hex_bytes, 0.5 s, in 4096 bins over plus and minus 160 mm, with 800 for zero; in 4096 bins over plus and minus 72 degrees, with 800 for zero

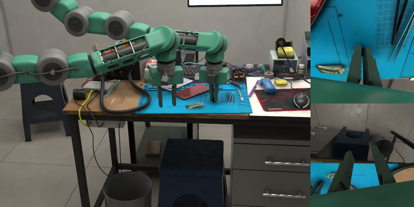R 13 630 1348, 0 100 0, -98 0 -18, 38. L 202 700 1516, 0 100 0, 91 0 -41, 6. Base. Camera 707, -2 42 91, 100 5 0

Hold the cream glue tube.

65A63884C80B806572A269396E432D8028046B9FF0800800800
